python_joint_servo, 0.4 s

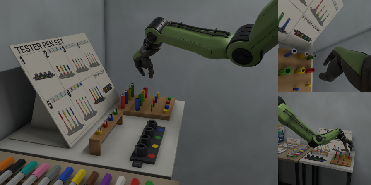R joints 27 36 68 -66 12, 563 -560 967, -16 -38 -91, 88 -48 5, 16, tips 15 25 125, 15 69 126, 6 44 74, -10 40 66. Torso joints 812. Camera 269 366 1208, 31 -90 -31, -94 -34 3
arm.servo_j([0.477, 0.631, 1.192, -1.157, 0.215])
arm.gripper.move(0.016)
arm.move_thumb(0.015, 0.025, 0.125)
arm.move_index(0.015, 0.069, 0.126)
arm.move_middle(0.006, 0.044, 0.074)
arm.move_ring(-0.010, 0.040, 0.066)
torso.move(0.812)

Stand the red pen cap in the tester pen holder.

arm.servo_j([0.470, 0.605, 1.098, -1.037, 0.178])
arm.gripper.move(0.015)
arm.move_thumb(0.015, 0.026, 0.125)
arm.move_index(0.015, 0.068, 0.126)
